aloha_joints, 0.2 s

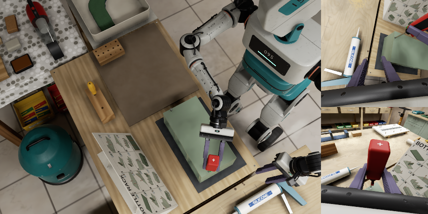R joints 93 6 -87 80 51 -49 -130, 630 165 258, 67 53 -52, 63 -78 1, 42. L joints 103 74 -83 101 105 -80 -140, 498 329 246, 34 -33 -88, 11 -92 38, 44. Torso joints 330. Base. Camera 944 314 1628, -22 -32 -92, -75 66 -5
[1.791, 1.286, -1.457, 1.761, 1.826, -1.404, -2.448, 0.35, 1.623, 0.104, -1.517, 1.397, 0.894, -0.857, -2.274, 0.33, 0.330, 0.000, 0.000, 0.000]

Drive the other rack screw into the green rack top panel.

[1.789, 1.281, -1.458, 1.752, 1.826, -1.404, -2.452, 0.35, 1.606, 0.094, -1.529, 1.387, 0.874, -0.866, -2.242, 0.25, 0.329, 0.000, 0.000, 0.000]
